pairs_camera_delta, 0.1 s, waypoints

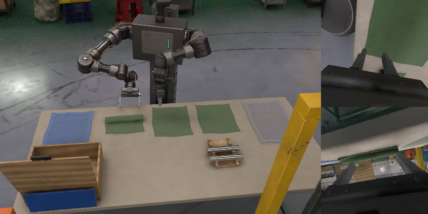R -193 -7 1940, 3 90 -43, 100 -1 6, 108. L -5 -36 1921, -1 78 63, 11 62 -77, 42. Base. Camera 1259, 1 -78 -63

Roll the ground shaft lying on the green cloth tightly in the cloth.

R: position x=+4 y=+15 z=-42 rotation rx=-2.3 ry=-0.2 rz=-0.6 | L: position x=+0 y=+1 z=+0 rotation rx=+0.2 ry=+0.0 rz=+0.0 | base forward=-1 left=+0 turn_left=+0.0
